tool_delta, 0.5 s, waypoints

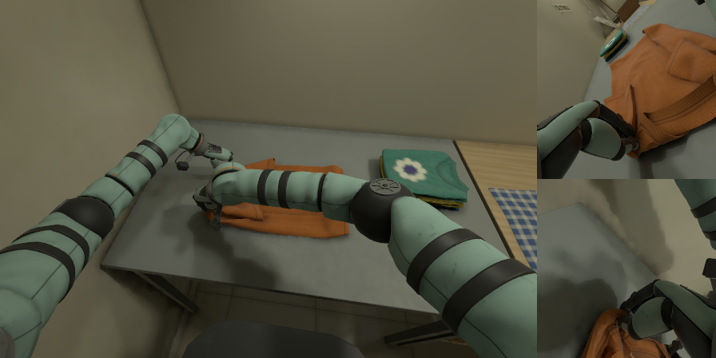R -165 568 347, 5 100 8, -88 1 47, 0, tips 14 38 103, 19 48 105, 5 44 104. L -142 569 483, 1 100 0, -97 1 -24, 0, tips 15 -36 104, 19 -47 106, 6 -41 104. Base. Head 8 46. Camera 597, -1 78 62, 100 1 0

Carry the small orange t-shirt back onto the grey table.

R504510508499500500500t504530481i497477487m499491495 L496509508499500500500t504467479i497526486m498509494 B500500500 E500500
